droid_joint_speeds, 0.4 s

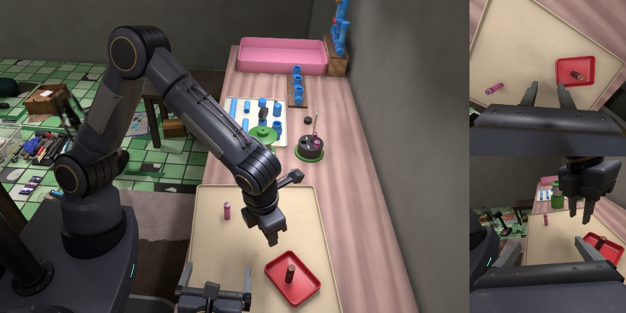R joints 3 34 5 116 65 52 39, 406 8 942, 0 93 -37, 100 0 0, 110. L joints -18 33 1 94 -33 57 -113, 505 122 930, 15 9 -98, 51 -86 0, 40. Torso joints 462. Base. Camera 470 -328 1587, -7 73 -68, 100 10 0

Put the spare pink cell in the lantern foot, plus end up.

[0.00, 0.00, 0.00, 0.00, 0.00, 0.00, 0.00, 0.00, 0.22, -0.58, -0.06, 0.69, -0.06, -0.22, -0.16, 0.64, 0.000, 0.000, 0.000, 0.000]
